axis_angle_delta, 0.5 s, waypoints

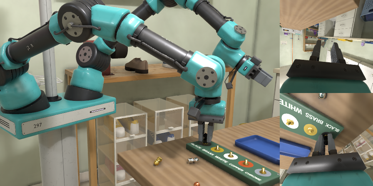R 742 56 42, 0 0 -100, -93 -37 0, 12. L 760 455 157, 81 24 -54, -25 97 4, 31. Camera 1116 -614 335, -67 71 -22, 72 69 0

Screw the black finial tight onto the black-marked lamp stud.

right position: 0.0 0.0 0.0; rotation: 0.05 0.01 1.00 1.1; gripper: 0.8
left position: 0.0 0.0 0.0
